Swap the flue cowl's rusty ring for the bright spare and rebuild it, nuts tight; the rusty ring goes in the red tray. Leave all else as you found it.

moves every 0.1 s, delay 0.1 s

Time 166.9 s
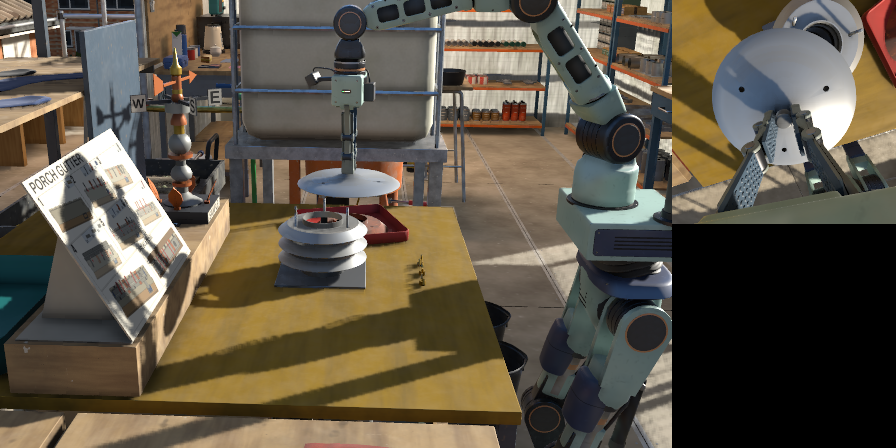C518 R512600645500600500516500599021e601516643

R476507544501509501500
R478513540500507501500e477519512
R481517535500505501500
R488517522
R495513510
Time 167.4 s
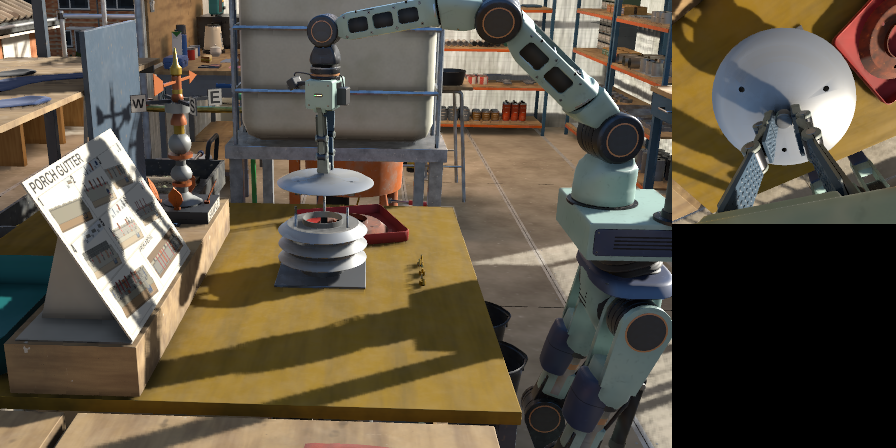C518 R500606667500600500529500596021e587526651

R499505502
hold
hold
R501498500
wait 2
R501501500500501500500
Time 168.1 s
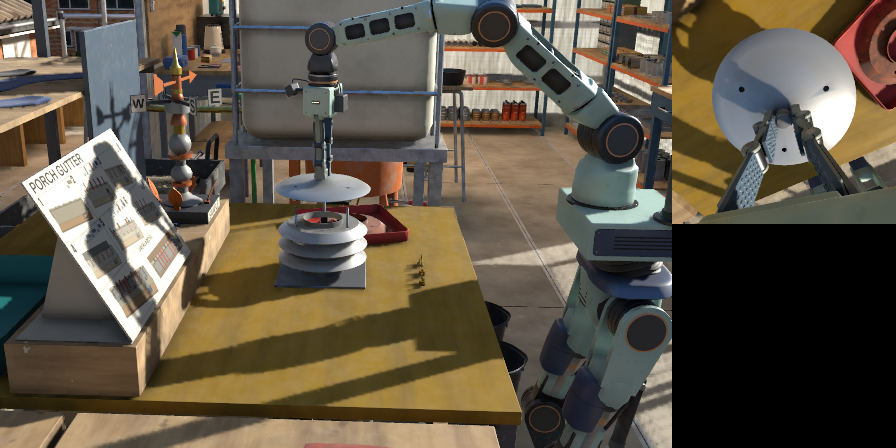C518 R500609668500600501529499596021e586528652

R501504500
R500505500
R500505499499500499500
R500504500
R500504500
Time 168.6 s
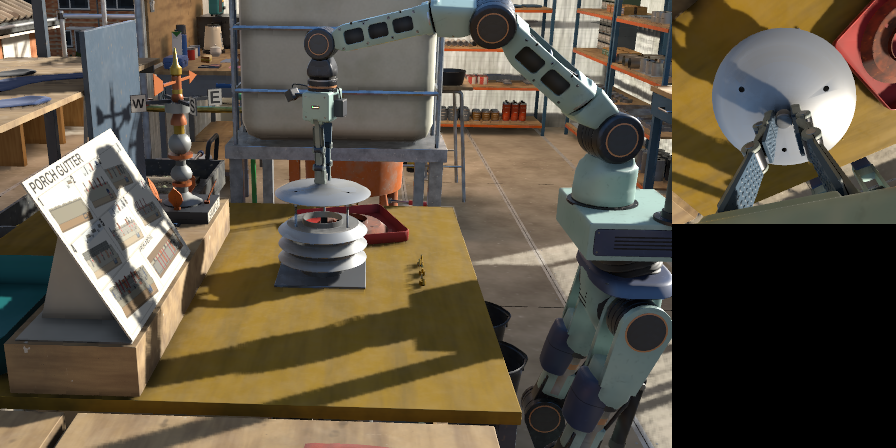C518 R500612668501600500530500596021e585529652

R501502500
R501502500
hold
hold
hold
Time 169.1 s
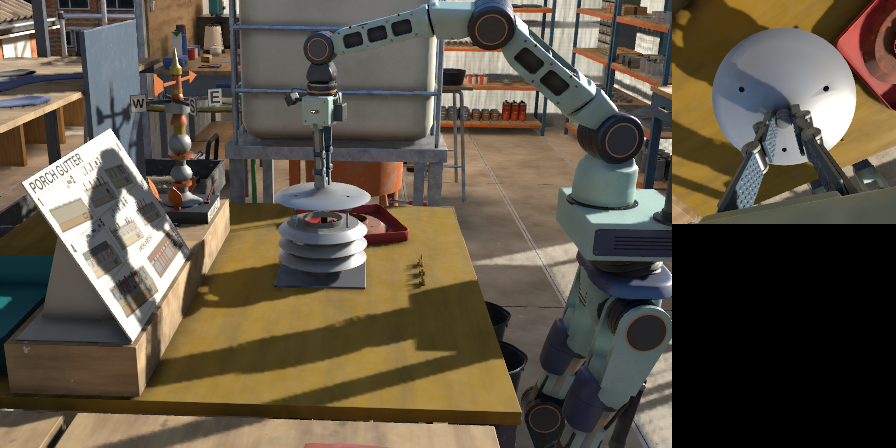C518 R499614668501600500530500596021e584530652

R501502500
R501508500
R500515499
R500518499
R501516500
R501511500
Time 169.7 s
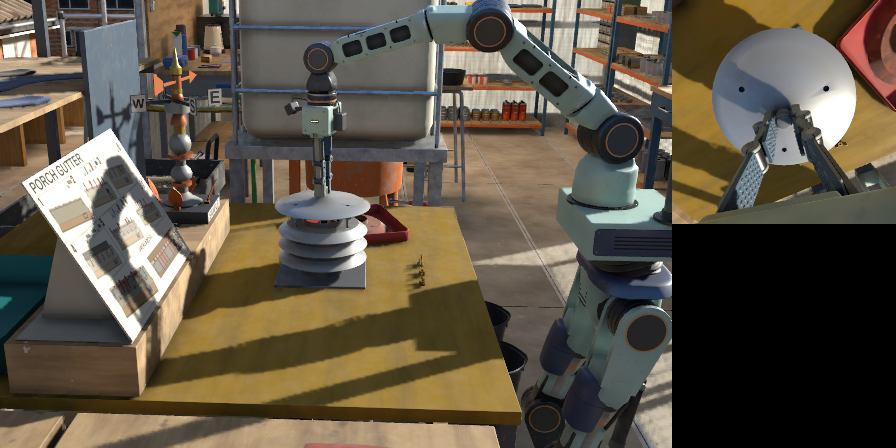C518 R500621668501600500530500596021e583531651

R500506500
R500504500
hold
R501502500500500500521
hold
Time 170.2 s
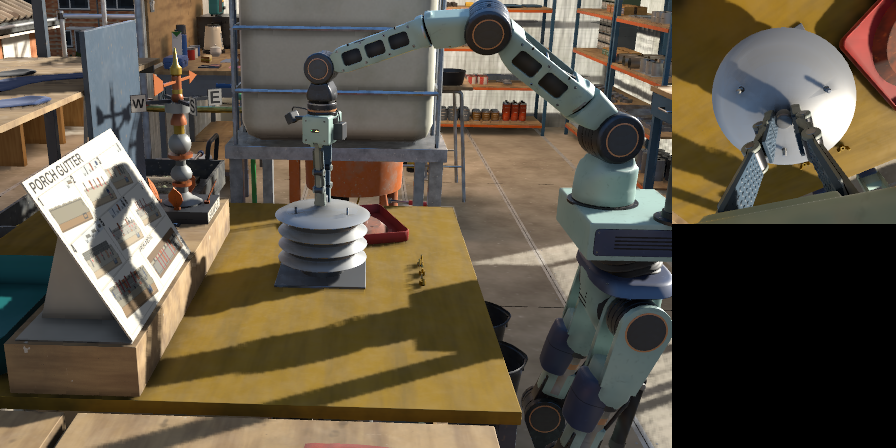C518 R500625668501600500530500596021e582532651

R500502500
hold
R500499500
R501492500
R502484500
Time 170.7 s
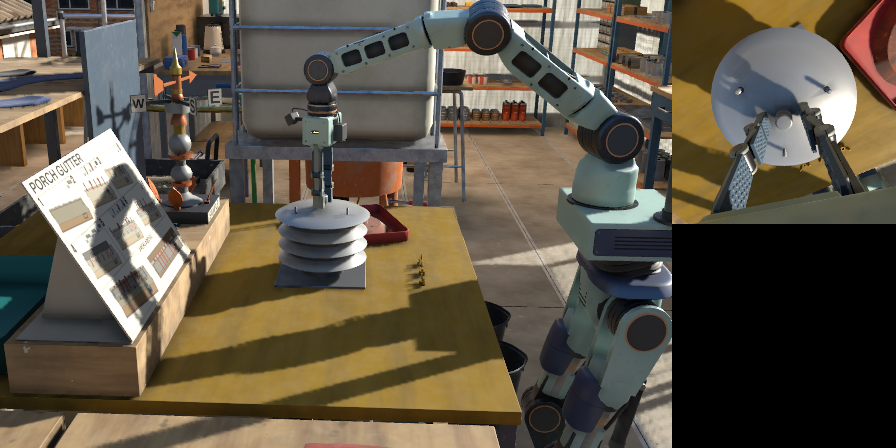C518 R500625668501600500530500596042e582532651

R509479499
R520480498500499500503
R535486498500498500500
R548494497501497500500
R554505496501496500500
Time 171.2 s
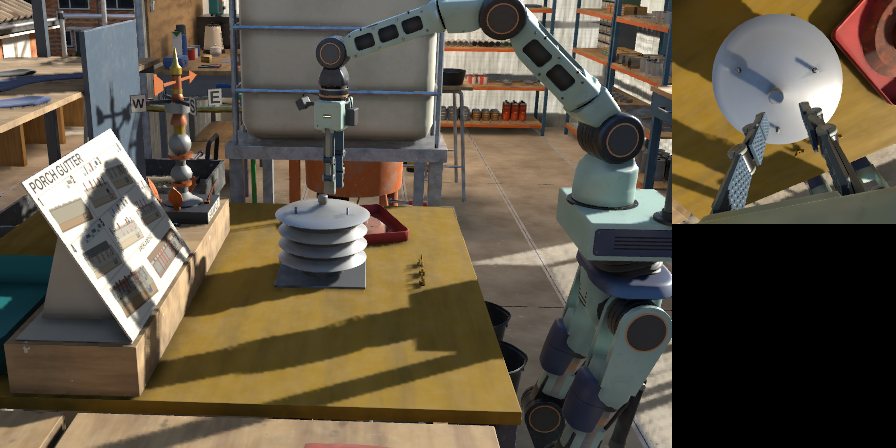C518 R508616667500600500528500596045e591523651

R553513497500495500500
R550521498500495499500
R548526497500495499503
R544531497500495499500
R541536498500494499500e509496497
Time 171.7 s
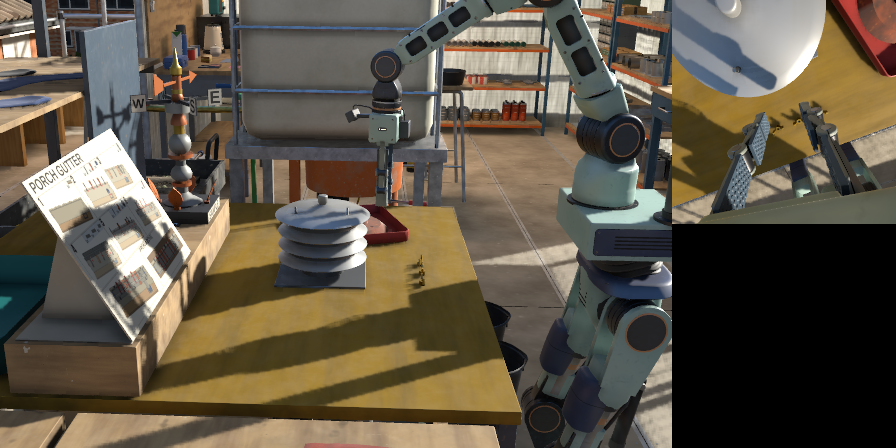C518 R536624666499600500520500598045e610509651

R537540498501495499500e501500496
R532543498501496499500
R524546498500496499500
R517547499500497500500
R509537500
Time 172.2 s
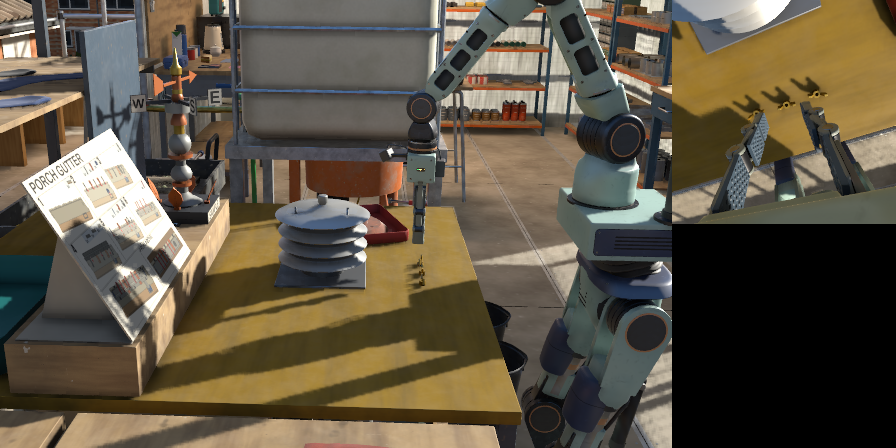C518 R554647665500600501511499599048e609509650

R504523500
R501511500
hold
hold
hold
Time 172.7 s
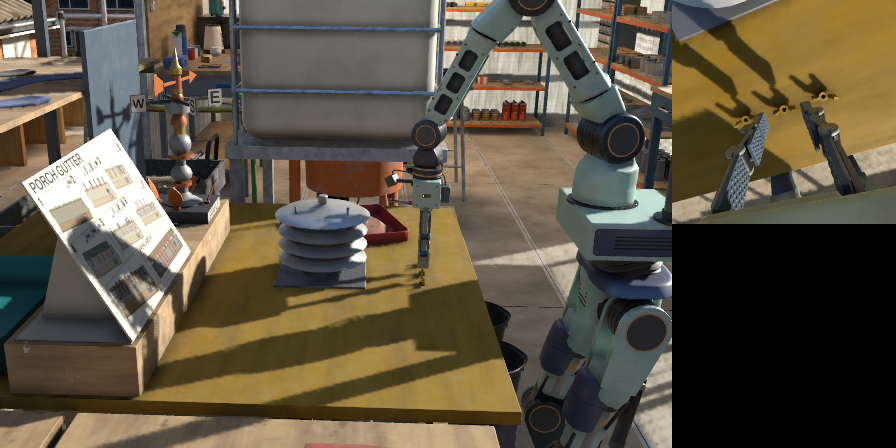C518 R557658665500600501510499600048e602514651

R500503500499500499497
R500507500
R499508501500500500500
R499507501
R500505500
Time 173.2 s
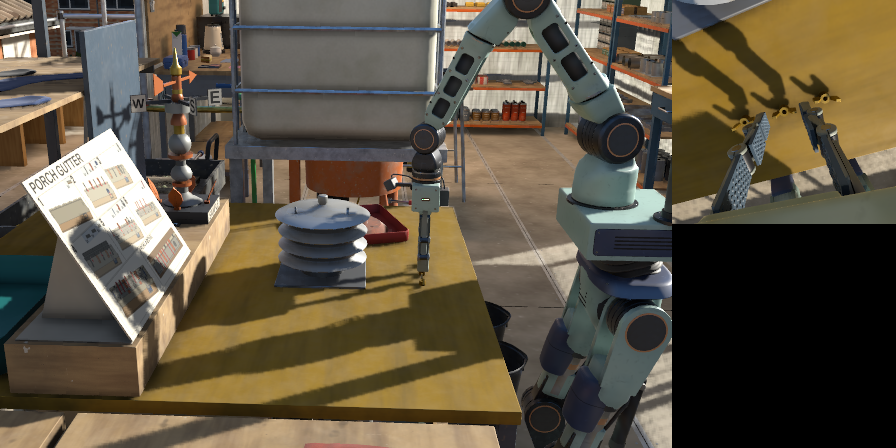C518 R557661665500600501509499600045e600515651

R500504500
hold
hold
R500500500500500500477
hold
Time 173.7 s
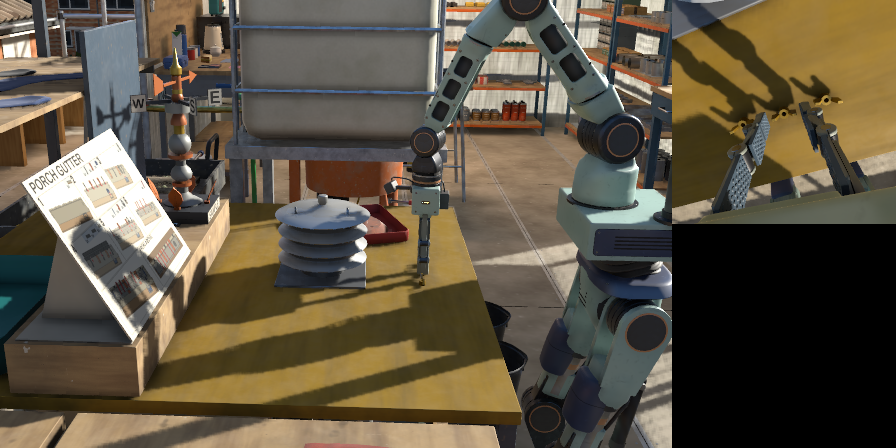C518 R557662665500600501510499600045e598516651

hold
hold
hold
hold
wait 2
R500493500
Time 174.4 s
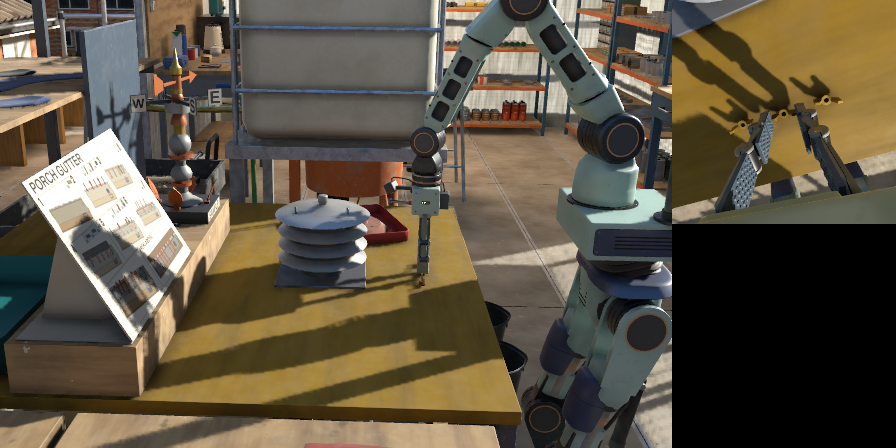C518 R557662665500600501510499600033e598516651

R499483500
R497470499500496500500
R494460499500492500500
R491459499500488500500
R488462499500484500500
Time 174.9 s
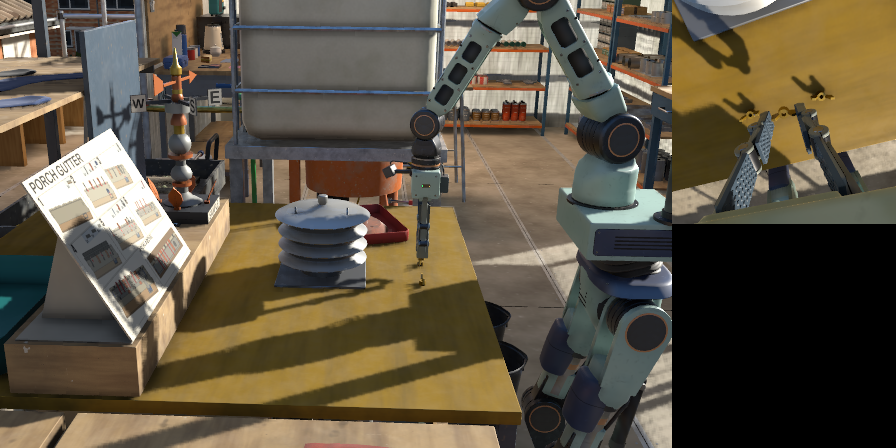C518 R555651665500600500504500600033e607510651

R486467498500482499500
R484470498500482499500
R483472498500482500500
R483472498500482500500
R481473497500482500500
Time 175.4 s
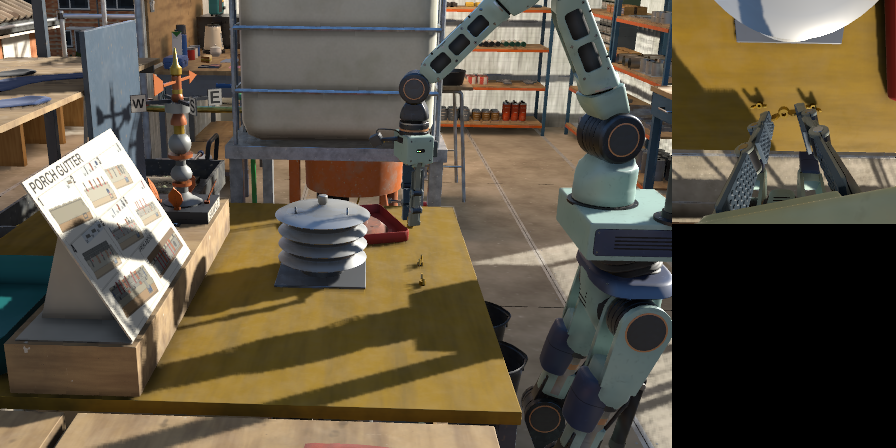C518 R548632664500600500472500596033e615506654

R479474497500482500500
R478476497500482500500
R477476497500482500500
R476477497500482500500
R474479497500482500500
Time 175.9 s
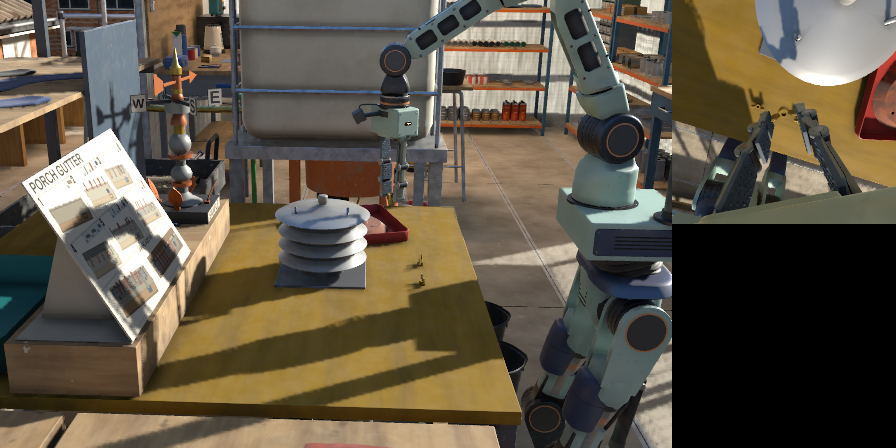C518 R537618662500600501441499581033e614507655

R471482496499482500500
R468486495499483500500e480512497
R465494496500485501500
R465502495500488501500
R476509497
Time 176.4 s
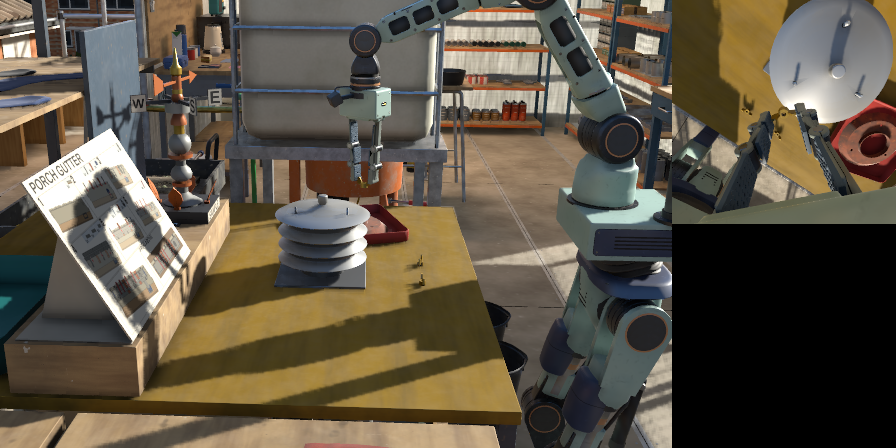C518 R520609660501600500419500558033e603512654

R488513499500498501500
R497508500
R500502500
hold
hold
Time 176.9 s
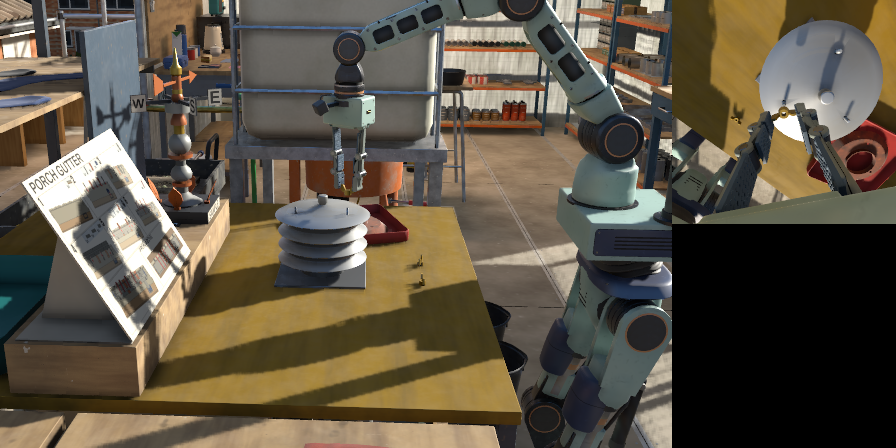C518 R514613659500600501415499553033e597517654

R500507500
R500513500
R500516501
R500515501
R500511500
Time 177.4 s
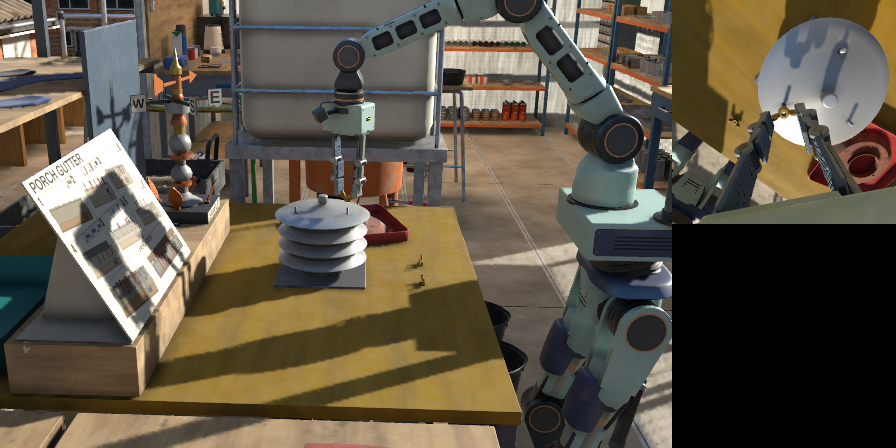C518 R513618659500600501415500553033e596518654

R500506500
R501505500
R501504500
R500503500
hold
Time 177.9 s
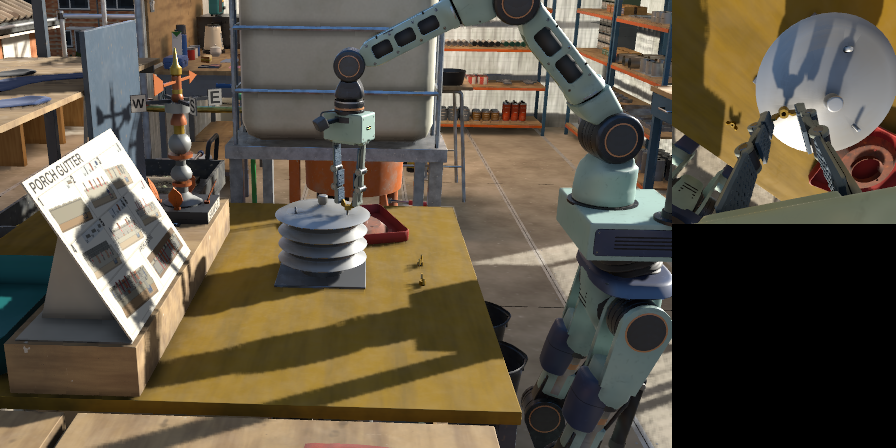C518 R514622659500600501415499553033e595519654

hold
hold
R500503500
R500505500
R500506500
R500504500500503500500
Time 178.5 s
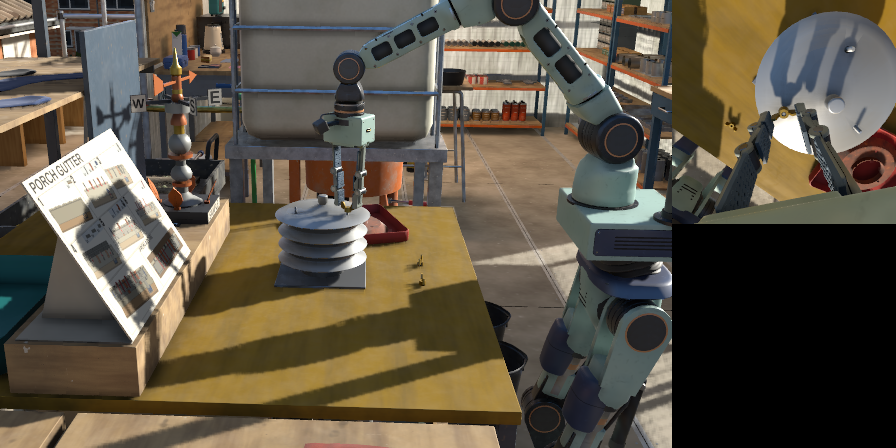C518 R514624659500600501415499553033e595519654

R500503500500521500500
R500503500500541500500
R500503500500550500500
R500503500500551499500
R500503500500552499500
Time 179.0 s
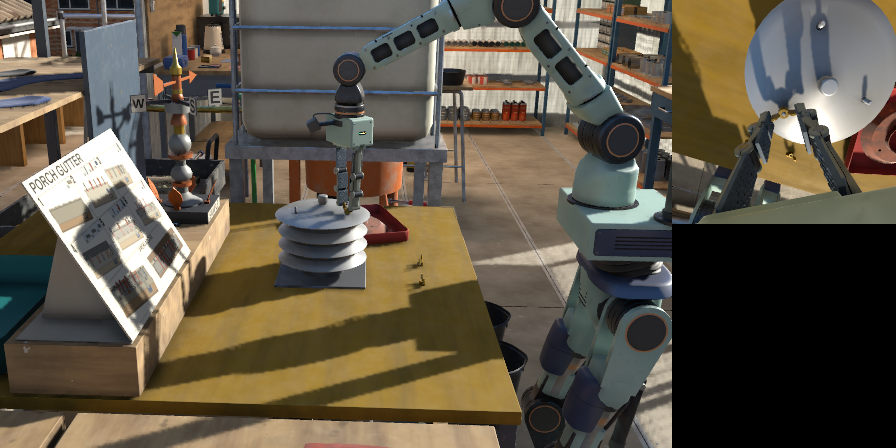C518 R514624659500600501451499587033e594520651

R499503501500548500510
R499503501500530500508
R499503501500512500500
hold
R500499500
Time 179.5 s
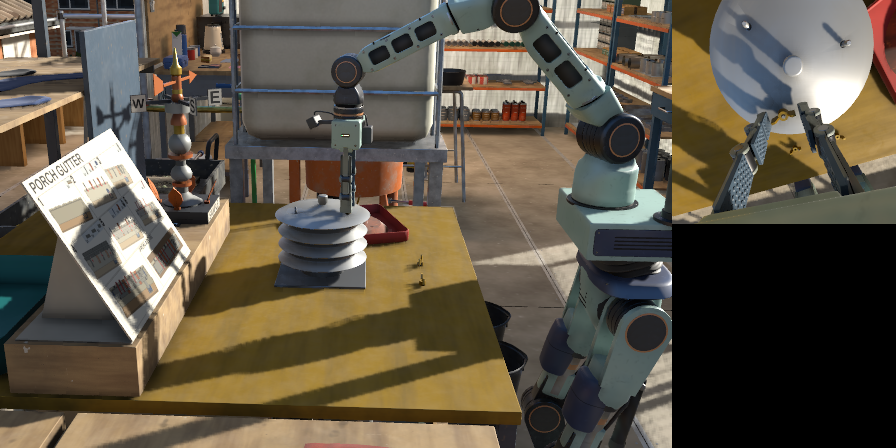C518 R513625660500600500514500599041e594521647

R493499500
R485500501
R485501502e488512498
R489500502
R494499500
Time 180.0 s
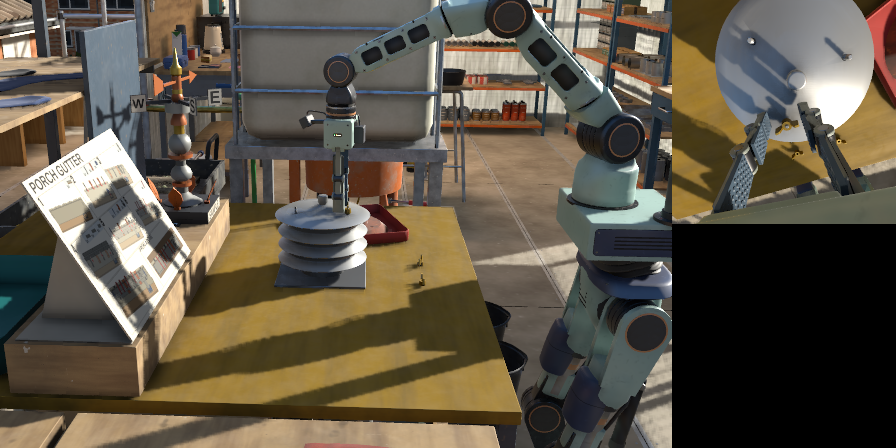C518 R509625660500600501514499599041e590524646

hold
hold
R500500500500500500460
hold
hold
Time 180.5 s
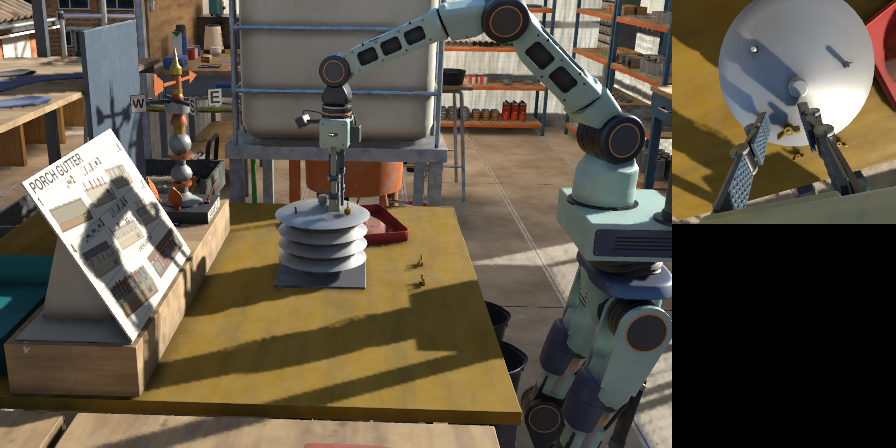C518 R507625660500600500514500599039e589525646

hold
hold
hold
hold
hold
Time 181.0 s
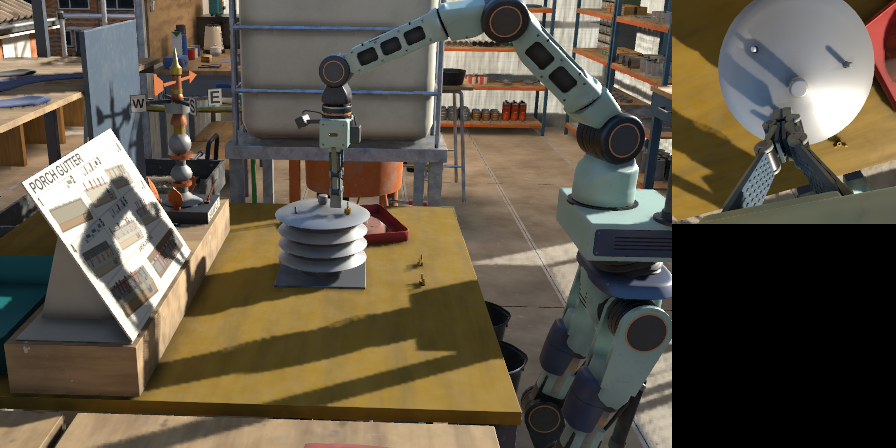C518 R507625660500600500514500599000e589526646

R506500510
R512500518
R520500515
R524500504
R525500493
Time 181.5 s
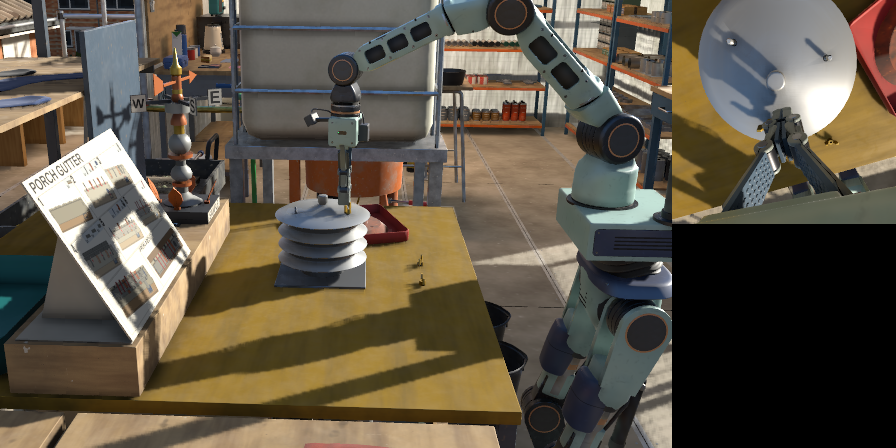C518 R513625665499600500514500599000e592522648

R520500483
R510500476
R499500473500501499500
R488501476
R480501485
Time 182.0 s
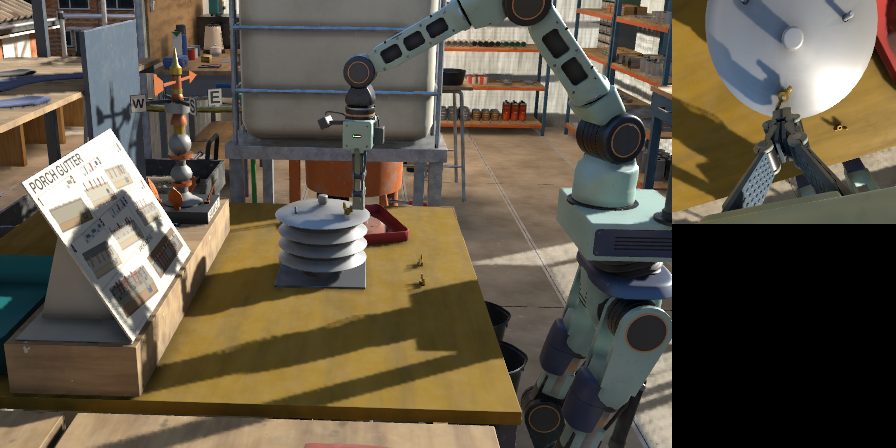C518 R519625655500600500515500599000e598518645

R475501497
R474500506
R480500517
R489500524
R501500526500501501500
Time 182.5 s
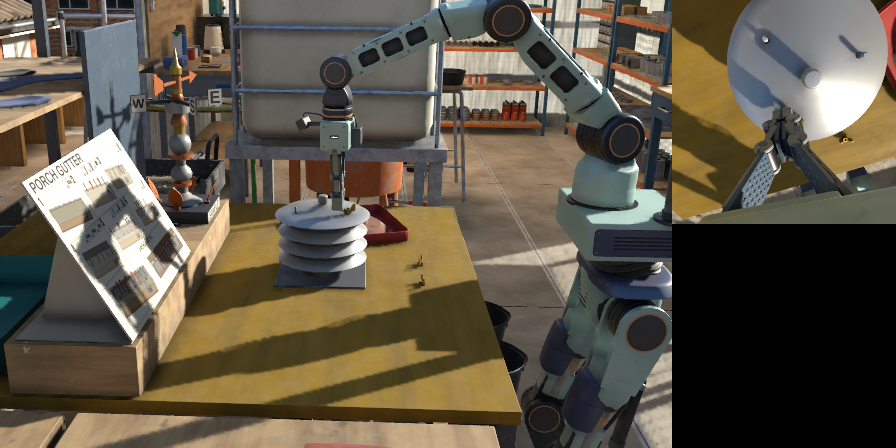C518 R508625657501600501515499599000e590525645

R511500525
R521500515
R526500505
R525500493
R521500484
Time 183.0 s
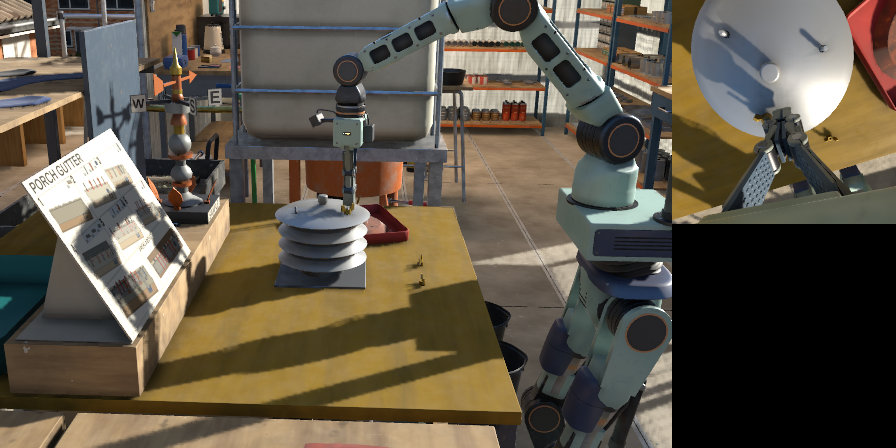C518 R516625665500600500516500599000e594520649

R510500477
R500500474
R489500475500501499500
R480501483e486513489
R474501495
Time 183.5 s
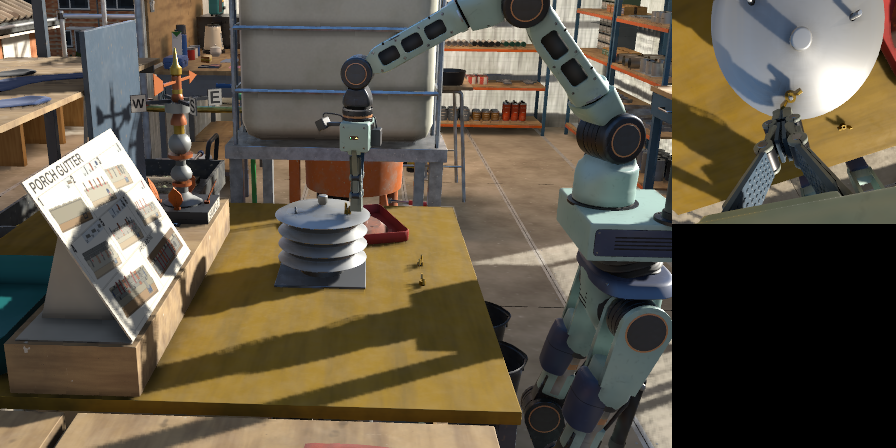C518 R517625654500600501517499599000e597519644

R474501506
R480500517
R489500524
R500499526
R510500525
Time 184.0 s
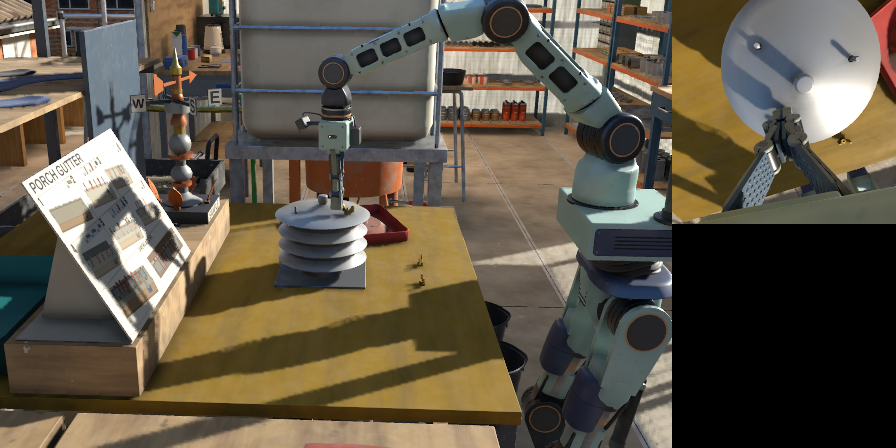C518 R507625659501600501517499599000e589526645

R520500517
R526500506500501500500
R525499494
R521500484
R510500476
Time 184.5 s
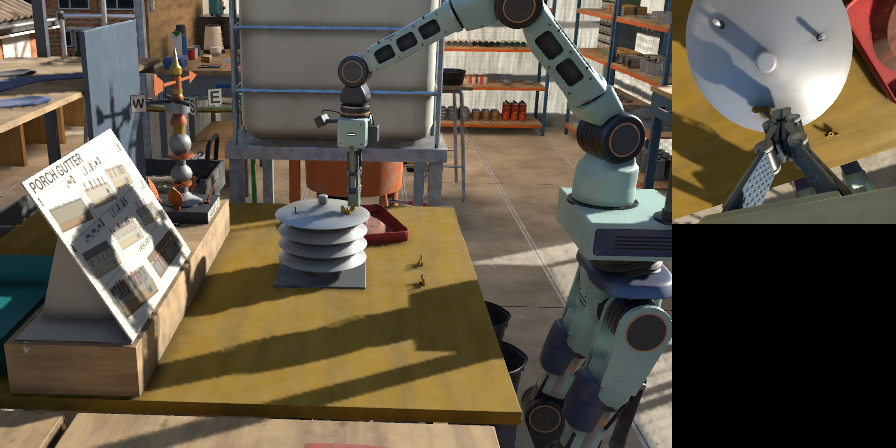C518 R518625664500600501518499598000e595519648

R501501473
R490500476
R481500483500500500500
R474501495
R474501505
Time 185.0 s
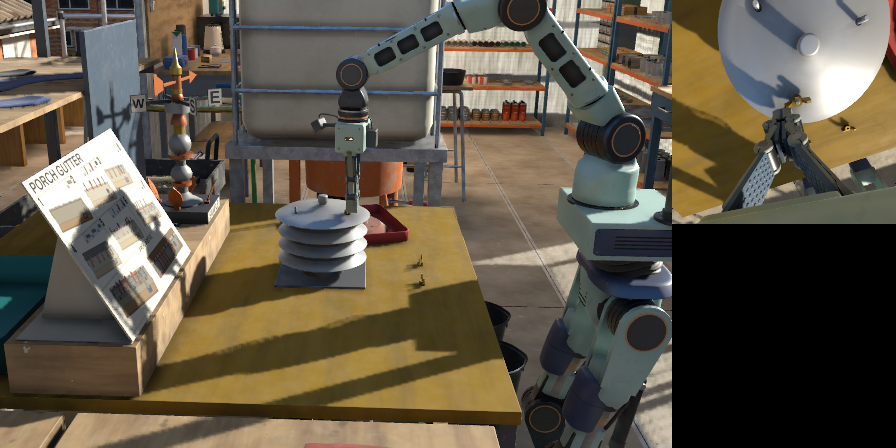C518 R515625653500600501518499598000e595520643

R478500516
R488500523
R500500526500501501500
R510500525
R520500517
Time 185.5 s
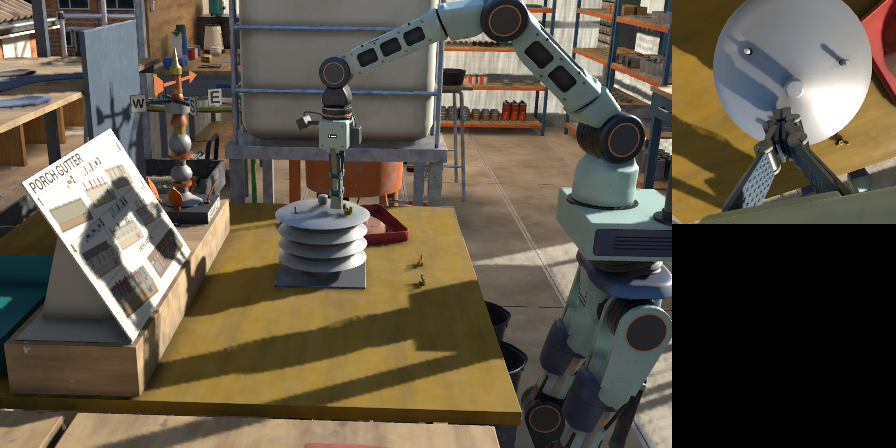C518 R508626662500600501519499598000e589525647

R525500506500500500500
R526500495e517486493
R522500485e516489490
R511499477
R501500473500501499500
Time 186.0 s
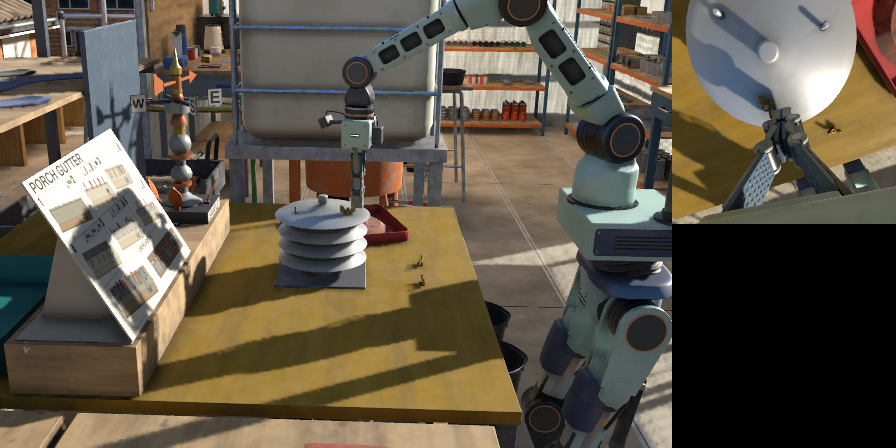C518 R519626662499600501519500598000e597518647

R490500475
R481501482
R476501495
R475500505
R481500510
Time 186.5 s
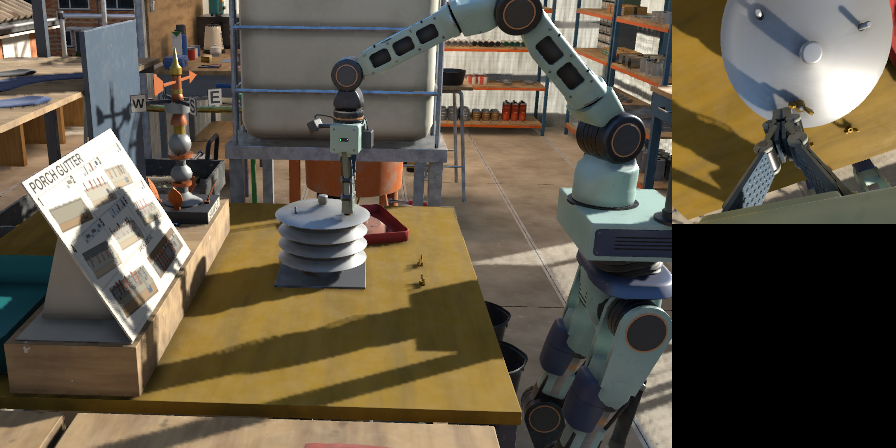C518 R512626653500600501520499598000e594522643

R491500510
R497493506
R500486502500500501516
R506488503
R512495505500500500526
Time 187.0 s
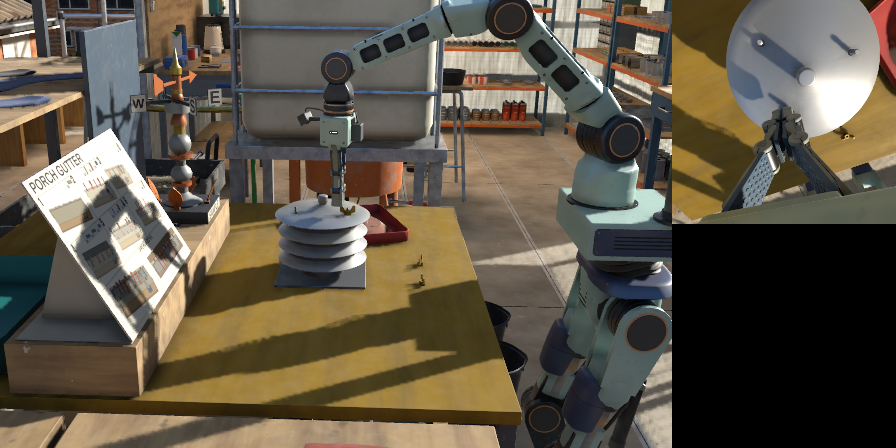C518 R508622656500600500520500598004e591524645

R512499507
R511500506
hold
R502500501
hold
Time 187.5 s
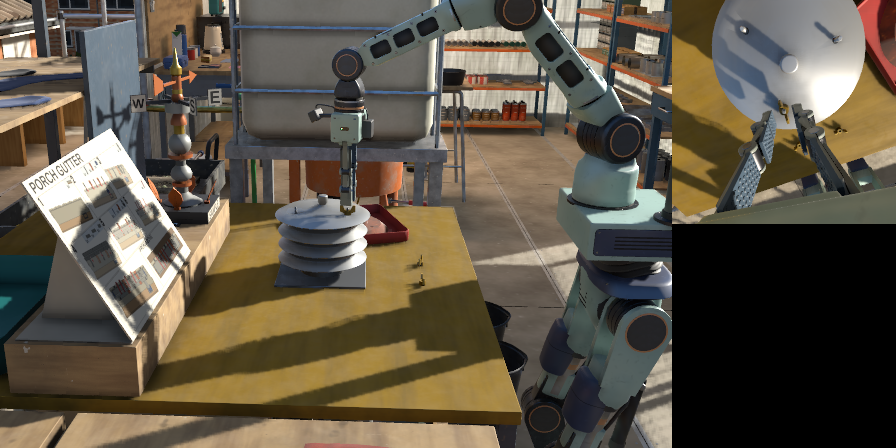C518 R514621659500600500520500598026e595520646

hold
R500503500501496500500
R500507500501492500500
R500509499500490500500
R500508500500491500500
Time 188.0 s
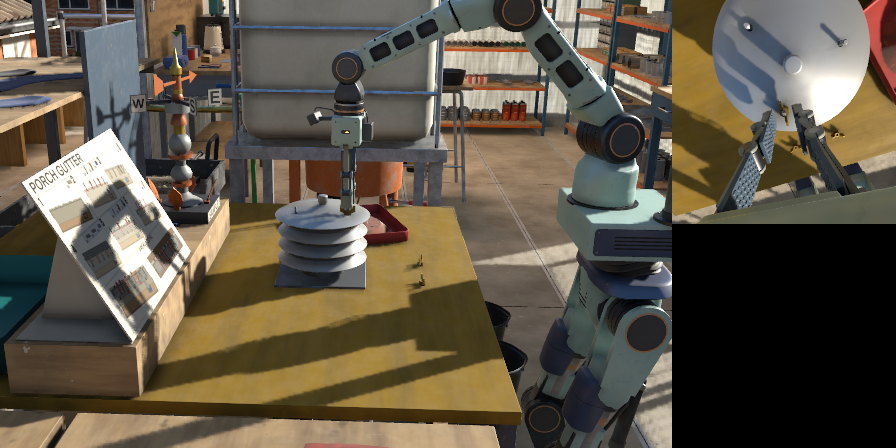C518 R514623659500600501512499599026e594520646

R500504500500495500500
R500501500500498500500
hold
R500500500500500500474
hold
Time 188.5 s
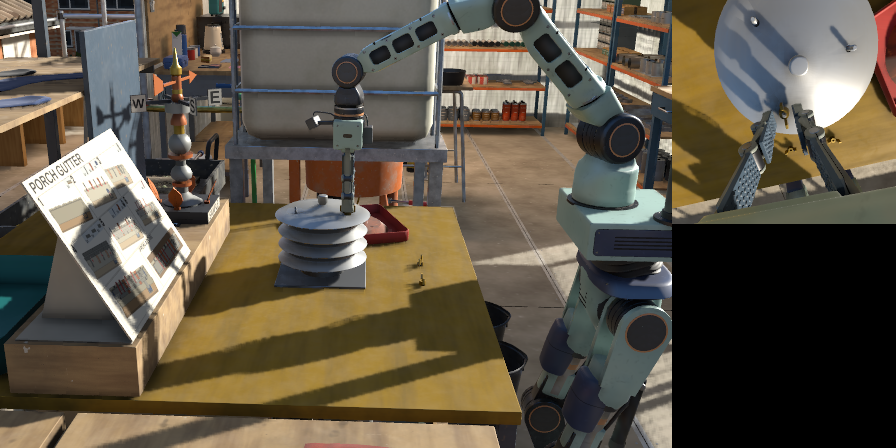C518 R514625659500600501506499600026e594521647

hold
hold
hold
hold
R500501500500503500500
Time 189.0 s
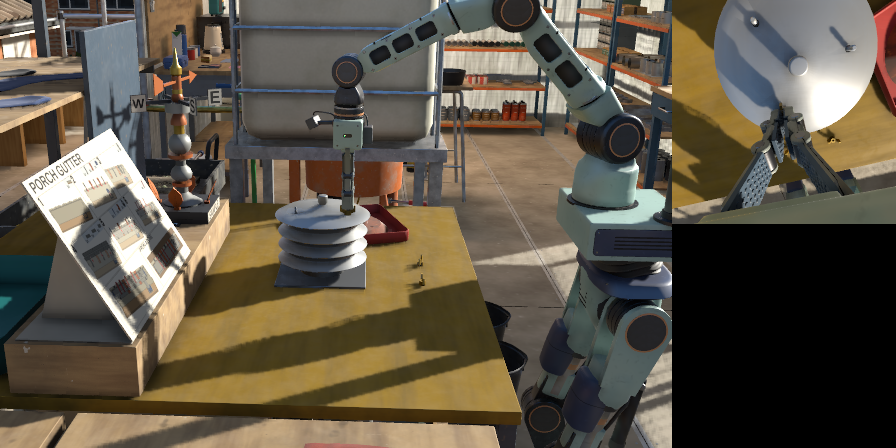C518 R514625659500600501506499600003e594521647

R500501500500519500500
R500501500500535500500
R500501500500543500500
R500501500500545500500e498505485
R500501500500545500500
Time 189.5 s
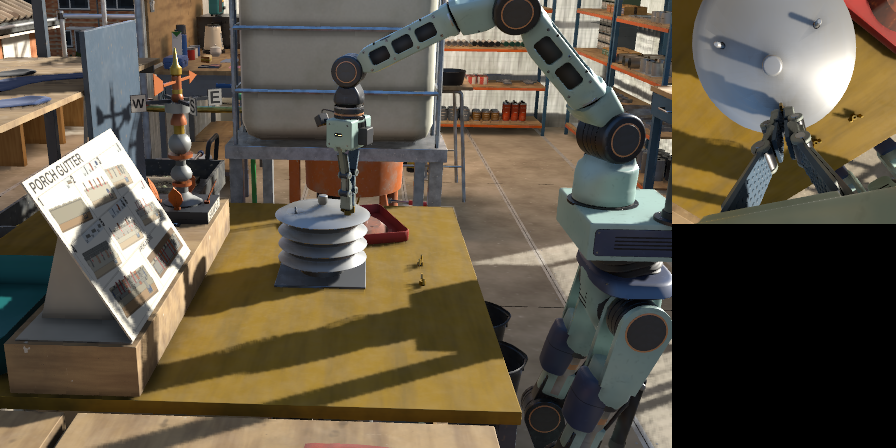C518 R514625659500600501554500584003e594522644

R500501500500546500500
R500501500500546500500
R500501500501545499500
R500501500501544499500
R500501500500541500500
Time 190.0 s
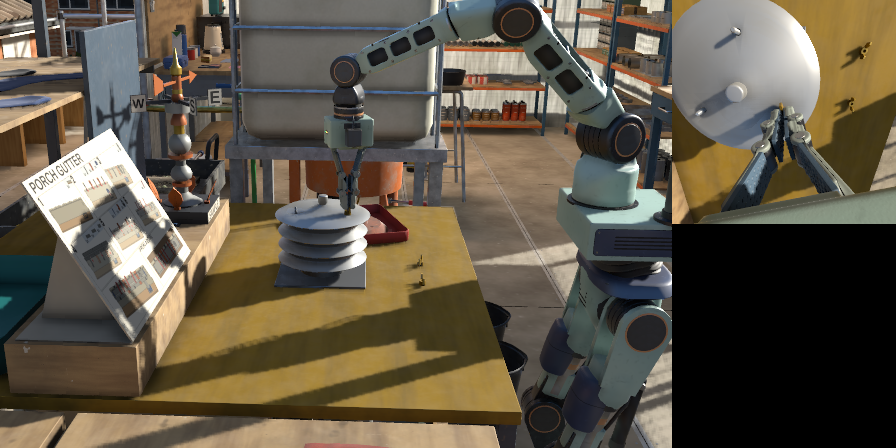C518 R513625659500600501598500518003e593524637

R500501500500527500500
hold
hold
hold
R500501500500502500518
hold
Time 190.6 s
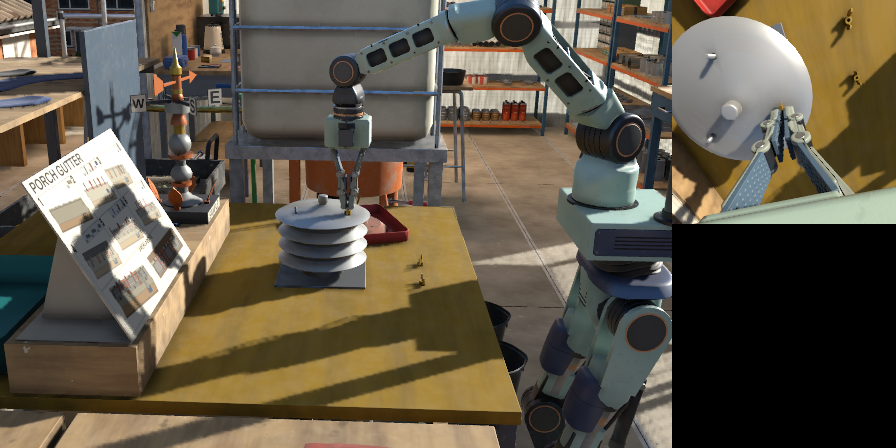C518 R513625659500600500599500489003e592525635

hold
hold
hold
hold
R500496500
R500489500
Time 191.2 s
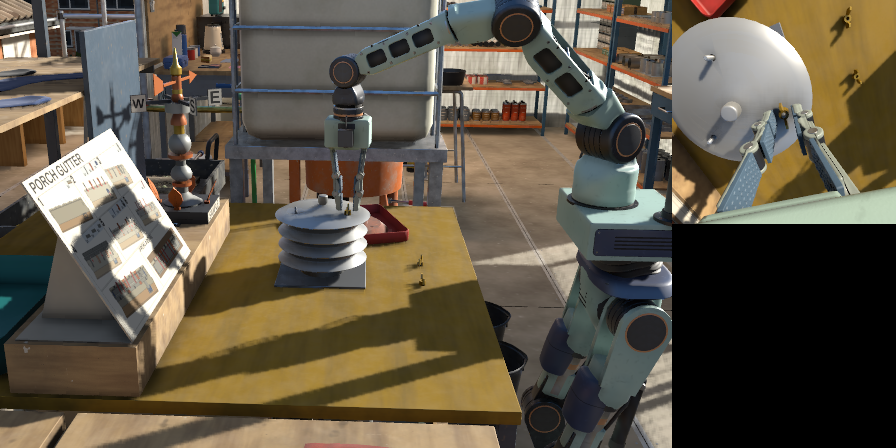C518 R513625659500600500599500487024e592526634

R503483502500499500503
R509479504500498500500
R520482509500492500505
R533489515500483500500
R541500519500475500505e529476511
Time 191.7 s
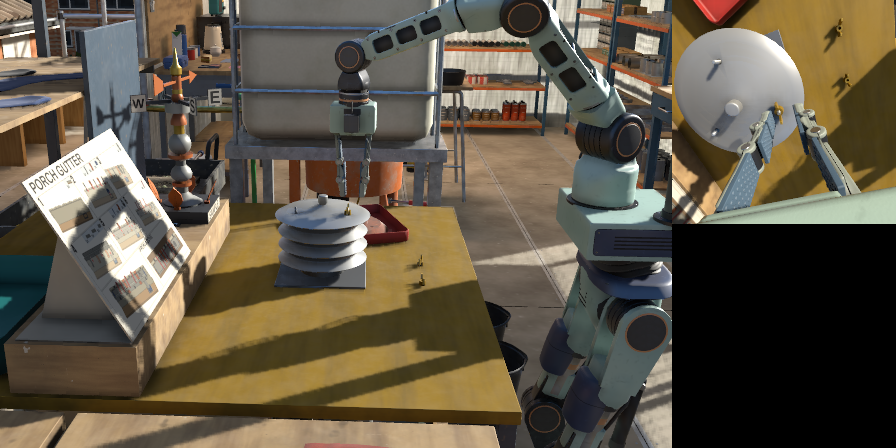C518 R518617661500600501600500493032e598520636

R544510520500468500500
R543519519500465500505
R540525519501464499500
R536531517501463499506
R532536515500463499500
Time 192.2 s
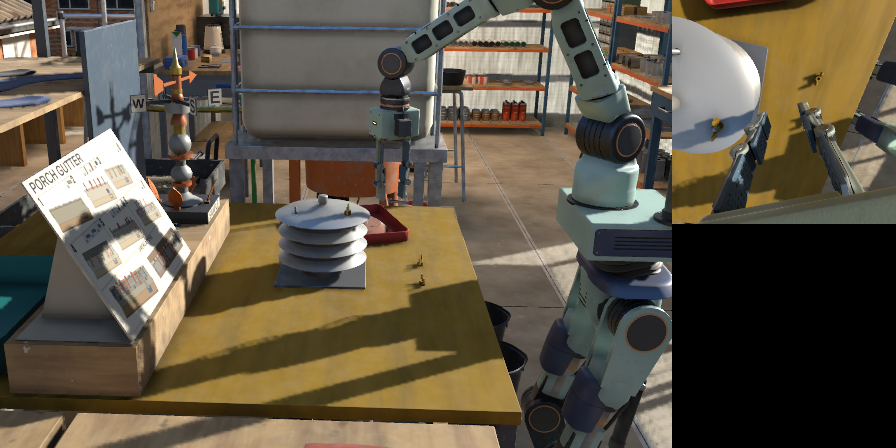C518 R540623672499600501588500548042e612509645

R529539514500464499500
R525542512500465500500
R520544510500469500500
R515545507500476500500
R509539504500485500500
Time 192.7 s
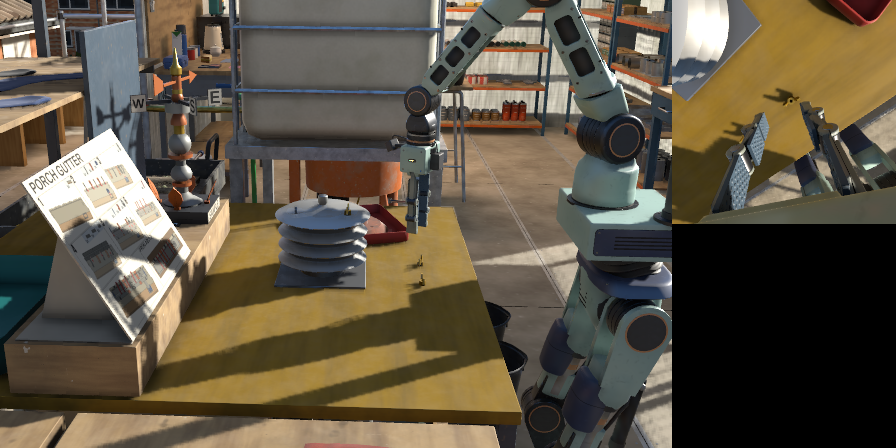C518 R555645679500600501540499592048e608510653

R504527502
R501515501500498500500
R500506500
hold
hold
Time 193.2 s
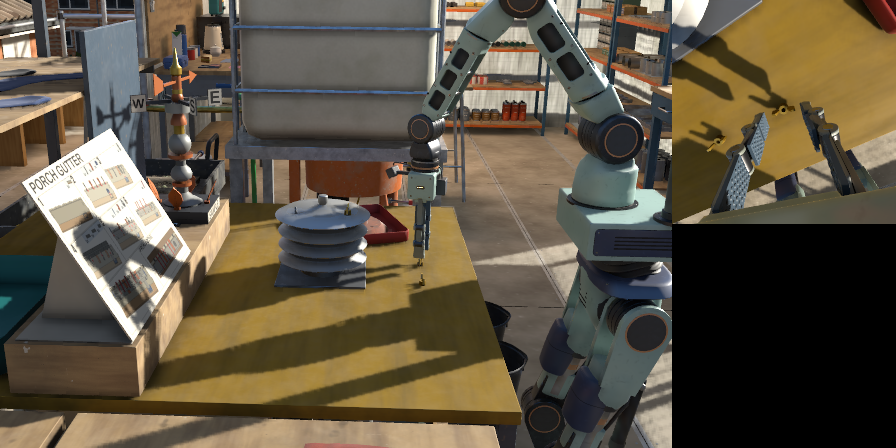C518 R557658680500600501527499596048e600515656

R500503500500501500497
R500507500500502500500
R499508500
R499508500
R500506500
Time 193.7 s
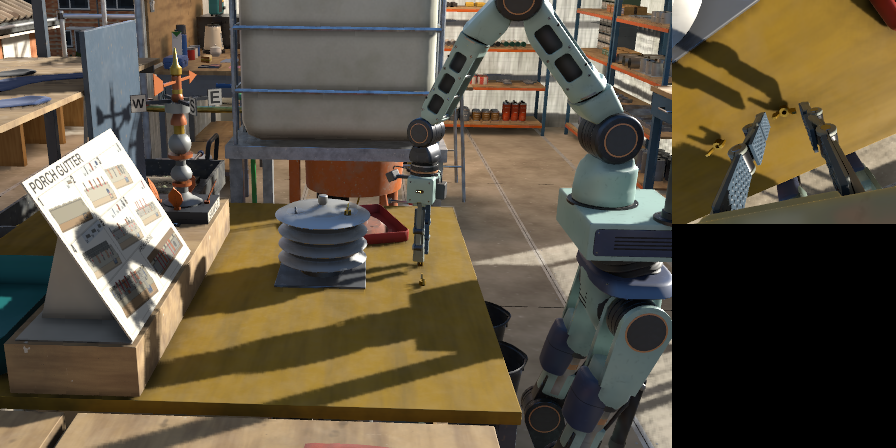C518 R557661680500600501528499596045e598516656

R500504500
hold
hold
R500500500500500500477
hold
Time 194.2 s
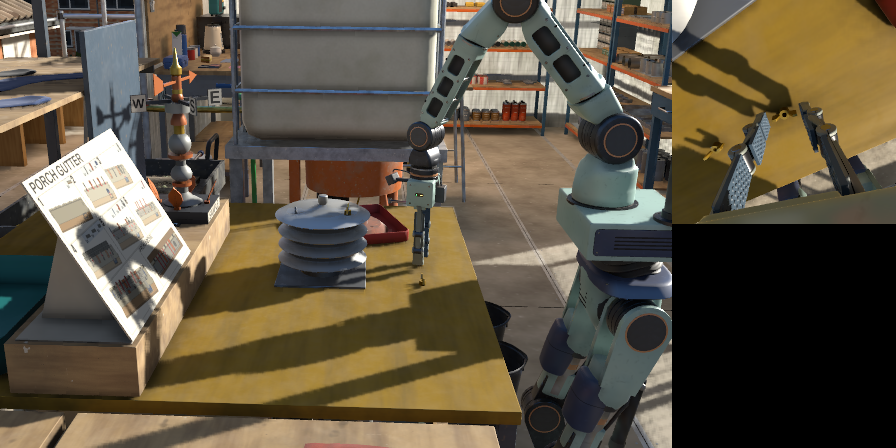C518 R557662680500600501528499596045e597517657

hold
hold
hold
hold
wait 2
R500492500
